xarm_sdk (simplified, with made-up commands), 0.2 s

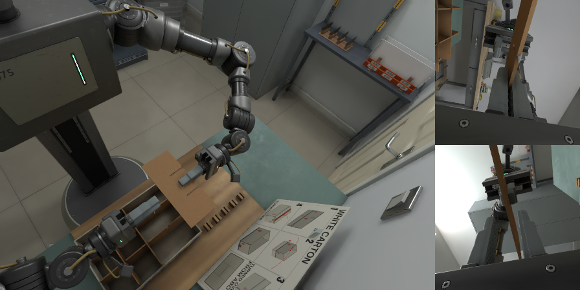R 492 22 252, 5 100 0, 0 0 -100, 26. L 497 118 251, -5 -100 0, 0 0 100, 2. Base. Camera 675 -67 852, -28 48 -83, 71 69 16
right.set_servo_cartesian([492.3, 21.8, 251.8, -89.9, 0.0, -2.7])
right.set_gripper_position(204)
left.set_servo_cartesian([497.1, 117.6, 251.4, 90.1, -0.1, -2.9])
left.set_gripper_position(19)
base.move(0.0, 0.0, 0.0)

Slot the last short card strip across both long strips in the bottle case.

right.set_servo_cartesian([492.9, 29.1, 251.7, -89.9, 0.0, -2.7])
left.set_servo_cartesian([497.0, 117.6, 251.3, 90.1, 0.0, -2.9])
left.set_gripper_position(31)
base.move(-0.1, 0.0, 0.0)
